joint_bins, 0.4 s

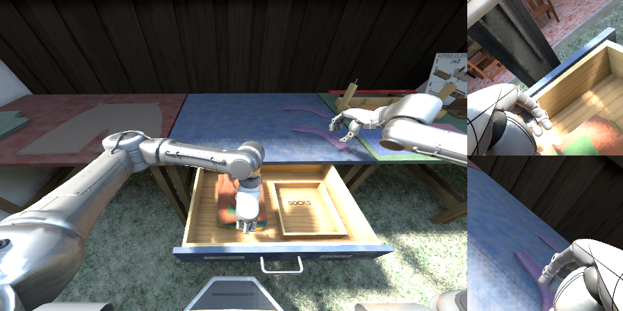R joints 37 90 -43 119 54 -42 48, 641 -422 918, 21 4 -98, 96 17 21, 44, tips 14 21 134, 24 80 135, 6 81 135, -11 81 131. L joints 70 26 -72 122 101 -88 -73, 370 -31 772, 16 0 -99, 99 -1 16, 43, tips 14 -21 134, 25 -80 135, 6 -81 135, -11 -82 132. Torso joints 602. Base. Head 0 45. Camera 136 -2 1303, 70 0 -71, 0 -100 0

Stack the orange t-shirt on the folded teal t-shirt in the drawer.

128 128 128 128 128 128 128 107 128 128 128 128 128 128 128 128 128 128 128 128 127 148 144 137 144 135 148 145 127 135 128 128 121 128 128 122 128 128 122 128 128 128 128 128 128 128
